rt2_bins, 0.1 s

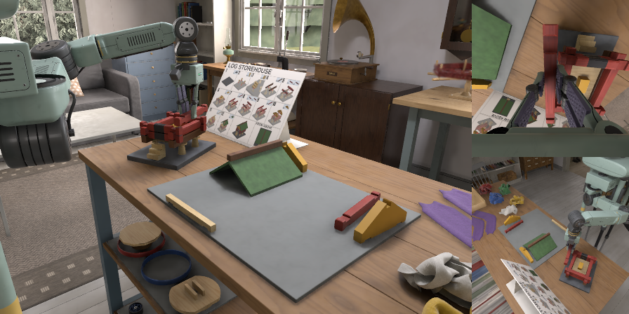R 689 216 964, 0 0 -100, -51 86 0, 19. Base. Camera 112 -749 1253, 58 73 -37, 78 -62 0

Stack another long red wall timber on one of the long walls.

0 130 138 128 128 128 124 236 128 128 128
